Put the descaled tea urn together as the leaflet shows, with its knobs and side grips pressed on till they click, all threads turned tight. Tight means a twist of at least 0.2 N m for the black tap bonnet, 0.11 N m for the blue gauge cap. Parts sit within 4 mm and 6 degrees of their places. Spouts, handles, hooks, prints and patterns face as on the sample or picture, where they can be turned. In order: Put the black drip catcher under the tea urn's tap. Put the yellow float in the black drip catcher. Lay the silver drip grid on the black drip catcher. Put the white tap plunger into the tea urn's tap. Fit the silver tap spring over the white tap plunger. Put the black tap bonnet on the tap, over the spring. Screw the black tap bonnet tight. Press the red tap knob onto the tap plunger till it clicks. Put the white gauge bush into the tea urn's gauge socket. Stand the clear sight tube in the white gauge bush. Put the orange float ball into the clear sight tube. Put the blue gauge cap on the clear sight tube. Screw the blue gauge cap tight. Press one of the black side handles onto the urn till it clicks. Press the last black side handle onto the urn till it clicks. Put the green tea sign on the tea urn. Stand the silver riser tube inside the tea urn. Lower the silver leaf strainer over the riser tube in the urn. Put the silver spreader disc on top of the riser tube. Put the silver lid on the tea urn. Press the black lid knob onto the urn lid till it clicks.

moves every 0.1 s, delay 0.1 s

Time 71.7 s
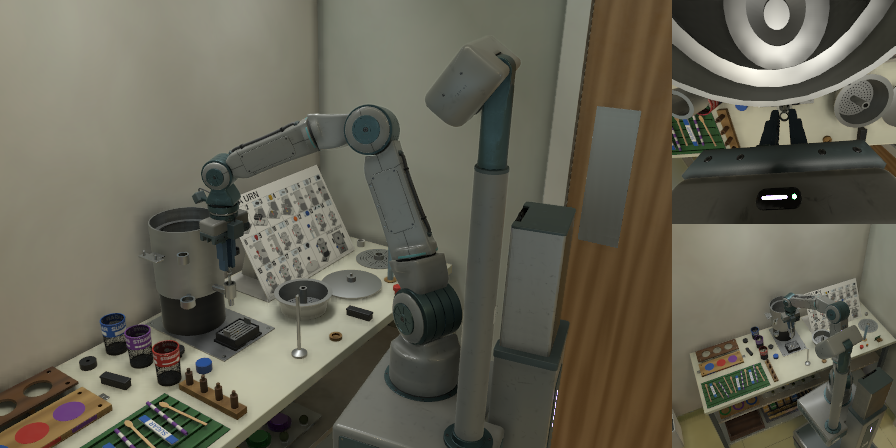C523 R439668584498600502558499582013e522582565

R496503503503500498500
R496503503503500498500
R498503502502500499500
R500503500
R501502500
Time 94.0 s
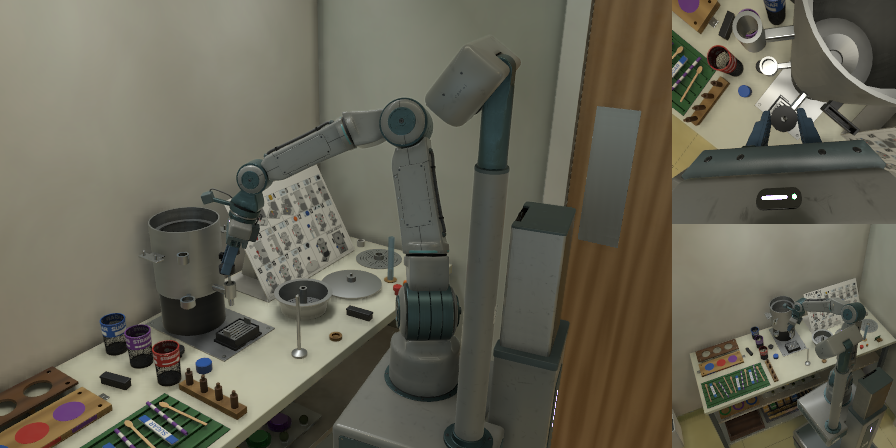C523 R439668583465594495483499599037e540582573

hold
hold
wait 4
R500501500
R500503501
R500505501
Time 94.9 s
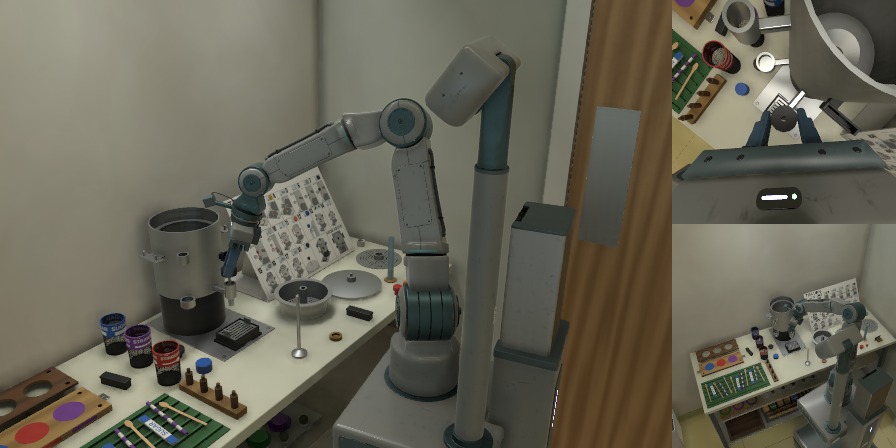C523 R439670584465594495483499599037e540582574

R500504500
R500502499
R500502500
R500502500
R500503500
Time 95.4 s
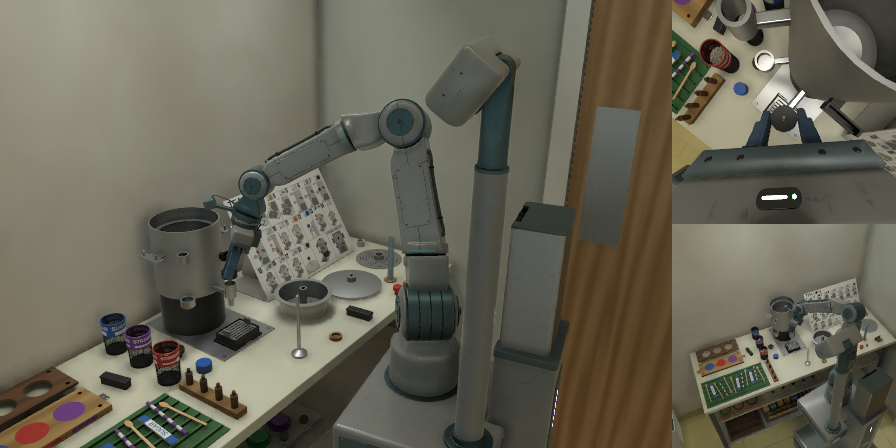C523 R439672584465594495483499599037e539582574

R500503500
R500505500
R501505500
R501504500
R500503500
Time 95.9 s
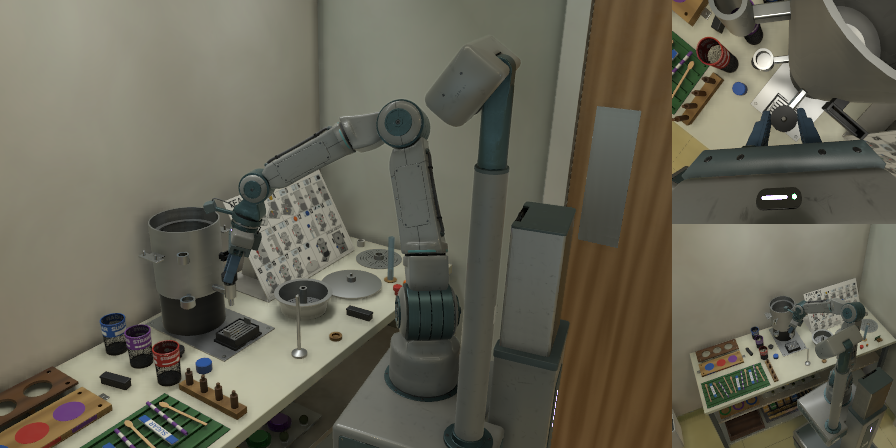C523 R439674584465594495483499599037e539583575

hold
R500502500
R500502500
R500503500
R500502500
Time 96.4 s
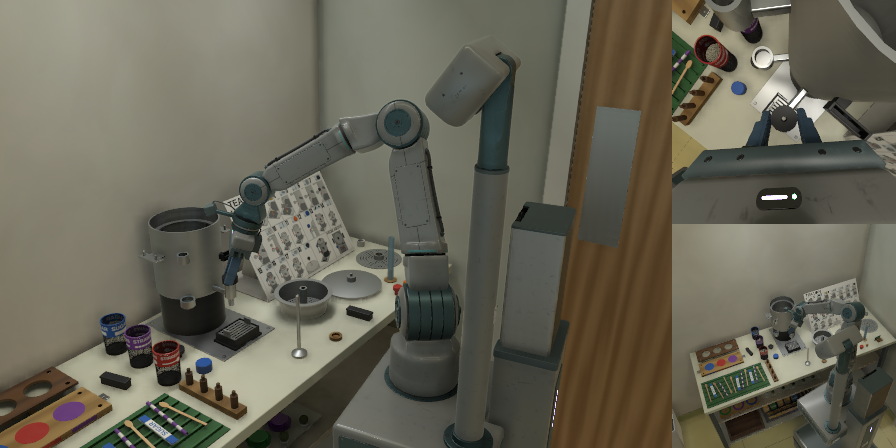C523 R439675584465594495484499599037e538583576

R500502500e501502504
hold
R500500500
hold
hold
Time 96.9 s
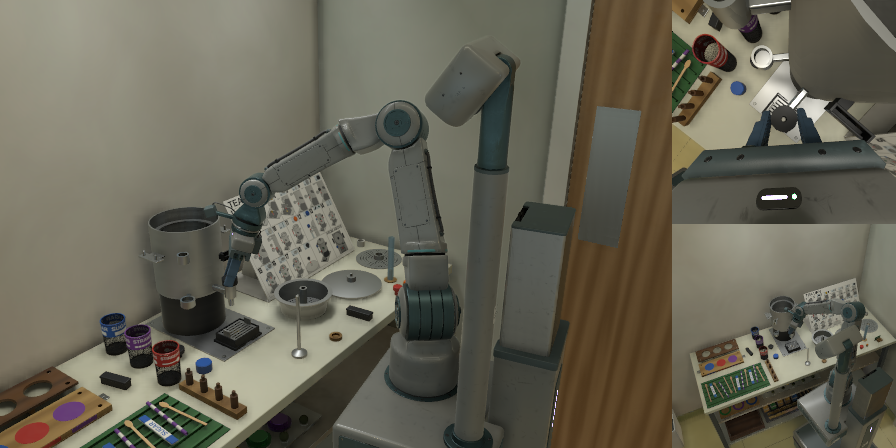C523 R439676584465594495483499599037e538583577

R500500500500500500510
R500500500500500500506
hold
hold
R500500500500500497500
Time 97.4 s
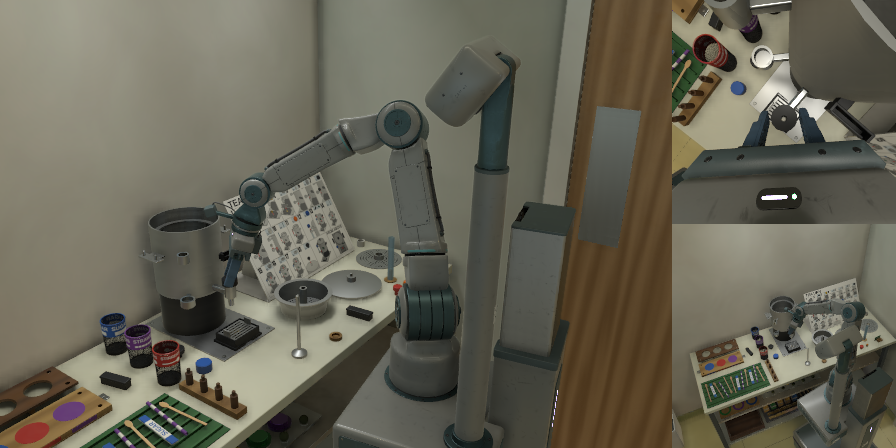C523 R439676584465594495483499599043e538583576

R501501500501500493500
R501501500502500489500
R501501500502500488500
R501501500501500488500
R501502500501500488500
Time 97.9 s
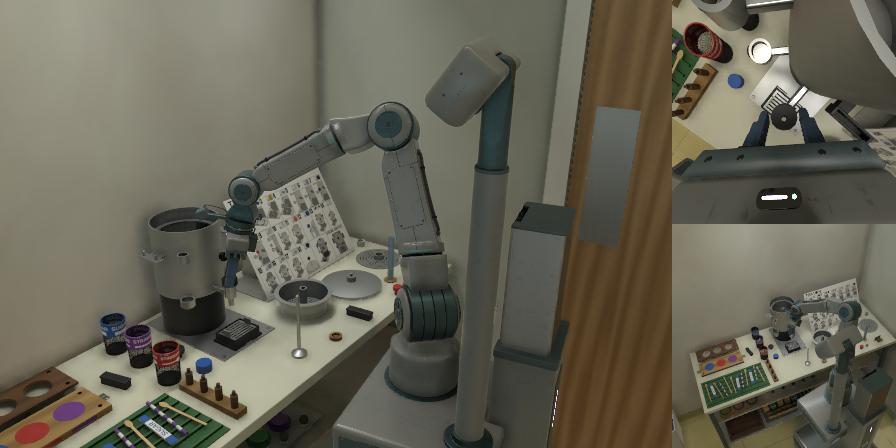C523 R440676584480598498483499599043e531585577

R501501500502500488500
R501501500502500488500
R501501501501500490500
hold
hold
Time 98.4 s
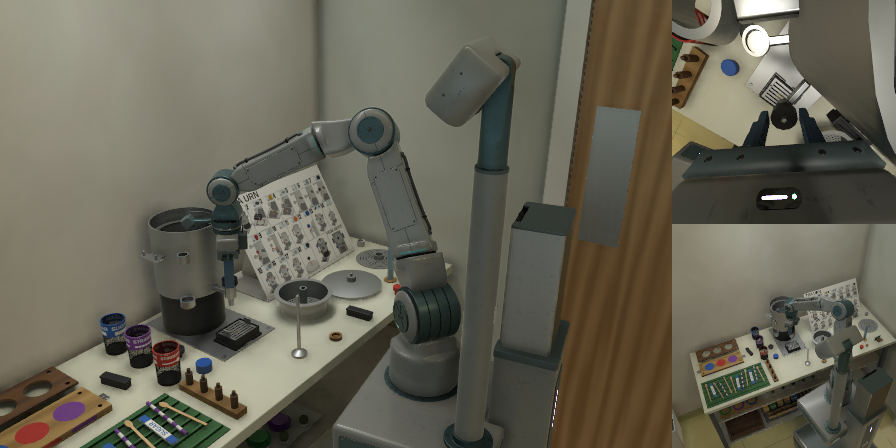C523 R440677584499600500483499599043e523588578

hold
R500501500
R500503500500503500492
R501503499500520500500
R500501500501539500500
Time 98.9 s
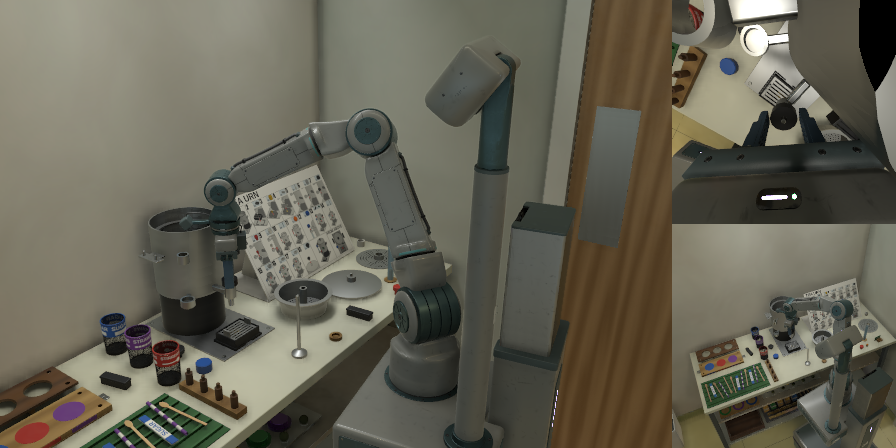C523 R440677584499600500488499599037e522587577

R500501500500549500496e495494486
R500501500500551500500
R500501500500551500500
R500501500500551500500
R500501500500551500500e496497489
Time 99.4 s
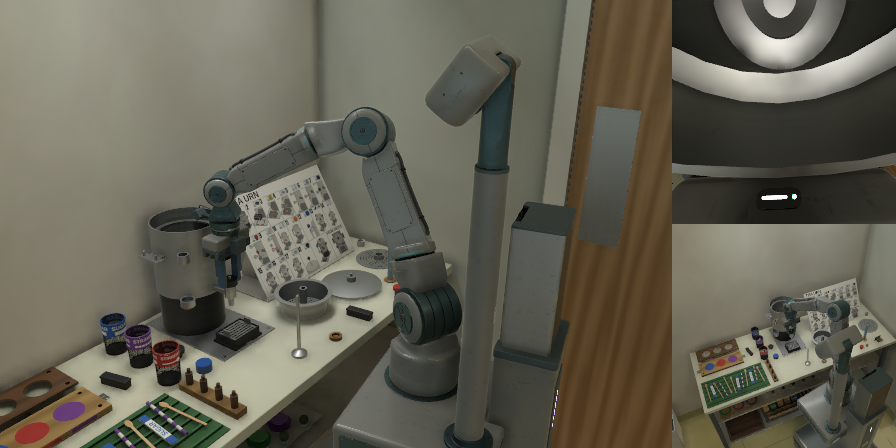C523 R440677584499600501568500573037e520584569

R500501500500548500500
R500501500500535500500
R500501500500516500510
R500501500500487500506
R500500500500463500500
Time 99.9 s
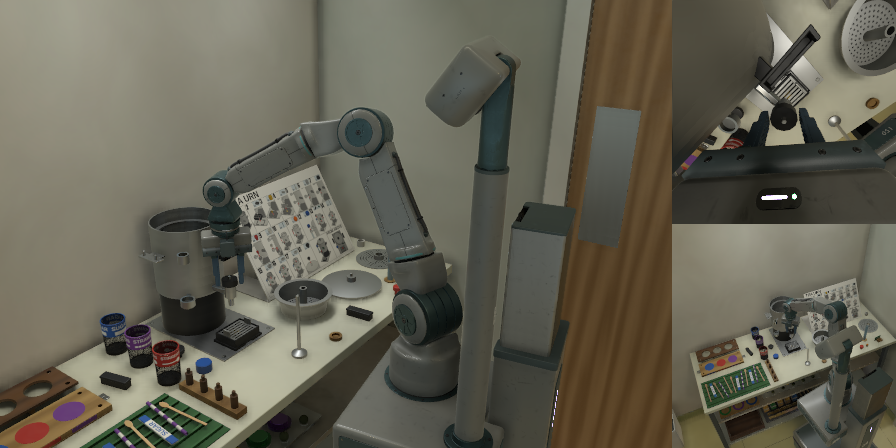C523 R440678584499600501597501525047e519584566

R500500500500451500500e505503513
R500500501500449500500
R501500501500449500500
R500500500500449500500e506506514
R500500499500449500500
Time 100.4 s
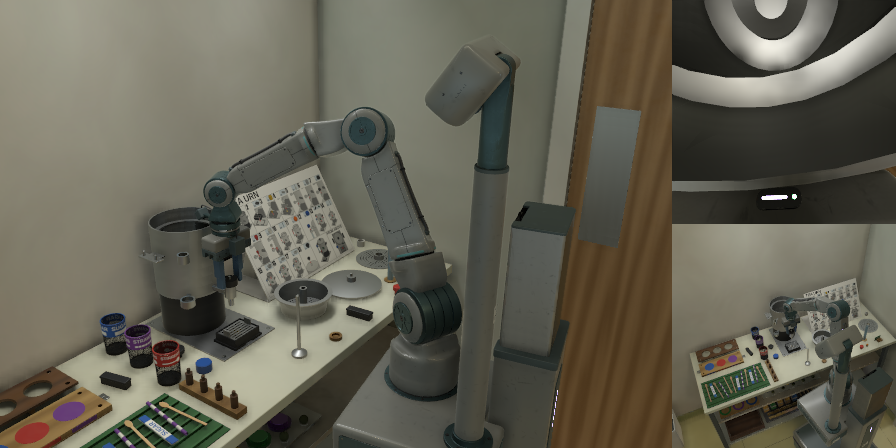C523 R440677584499600501543500590043e521586573

R500500500500452500500
R500500500500466500500
R500500500500485500491
R500500500500513500500e499499498
R500500500500537500500
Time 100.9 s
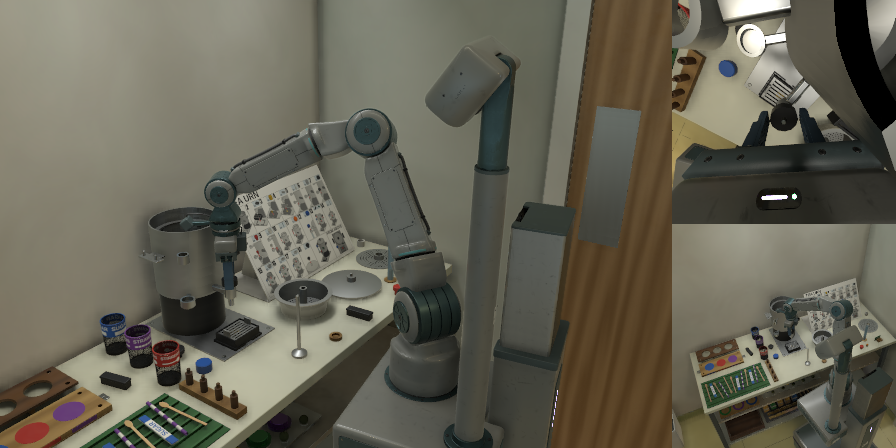C523 R440678584499600501488499599037e522587577

R500500500500549500500
R500500500500551500496
R500500500500551500505e496495487
R500500500500551500500
R500500500500551500500
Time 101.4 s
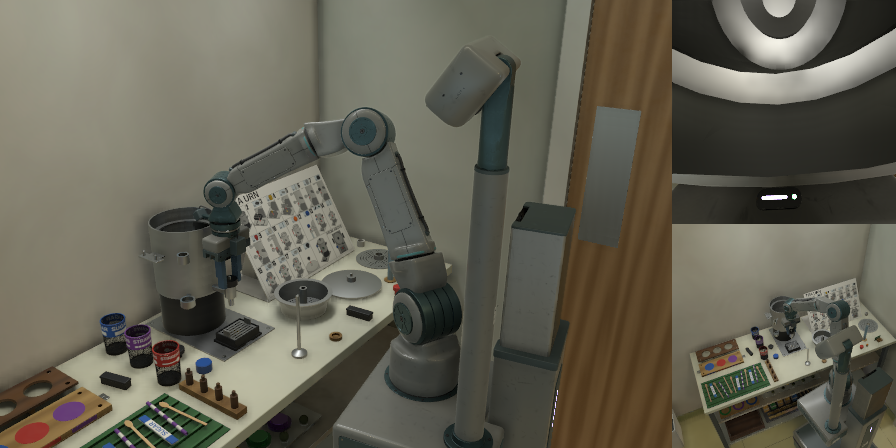C523 R440678584499600501569500573037e520585569

R500500500500548500500
R500500500500534500500
R500500500500515500510
R500500500500487500506e502501506
R501499500500463500500
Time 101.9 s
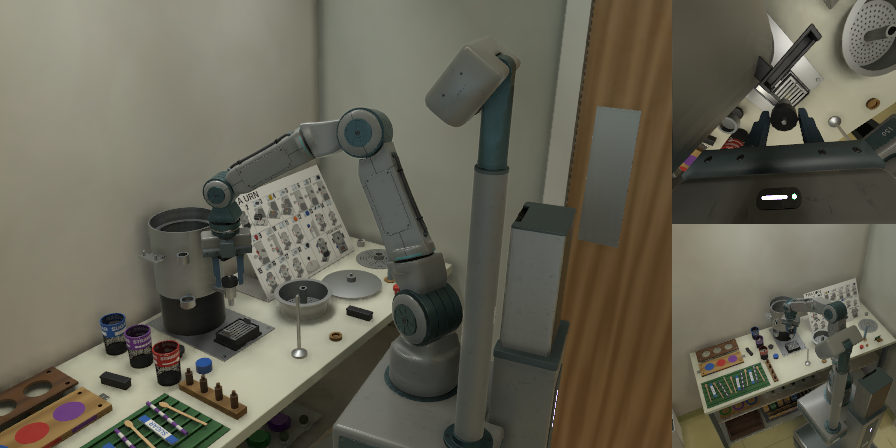C523 R440678584499600501597501525046e519584566

R501500501500451500500
R500500500500449500500
R499500500500449500500e505506515
R500500500500449500500
R501500500500449500500
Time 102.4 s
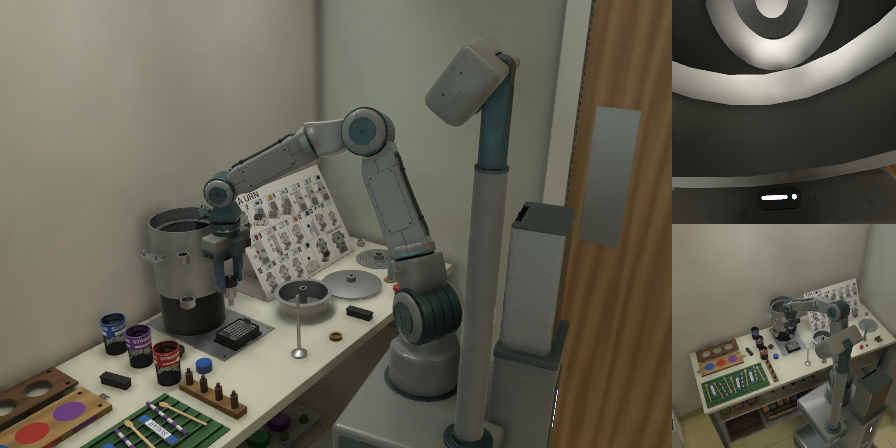C523 R440678584499600501551500586043e521585572

R500500500500452500500
R500500500500466500500
R500500500500485500491
R500500500500513500500e499499498
R500500500500537500500
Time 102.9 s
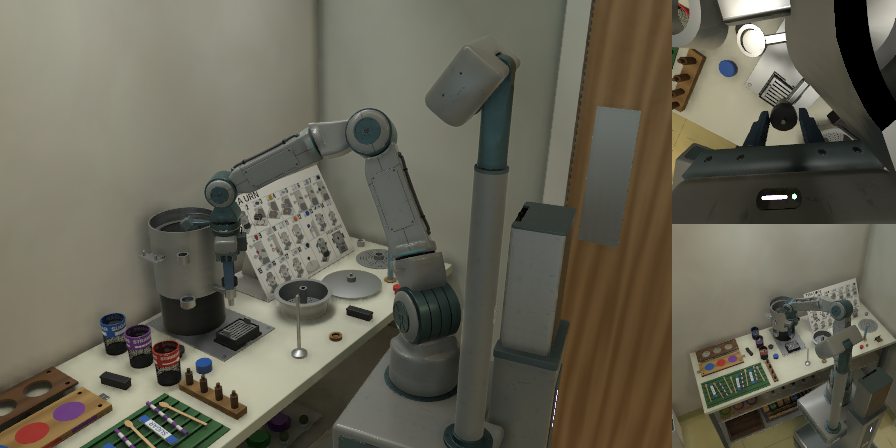C523 R440678584499600501487499599037e522587577

R500500500500549500500
R500500500500551500496
R500500500500551500500e495496488
R500500500500551500500
R500500500500551500500
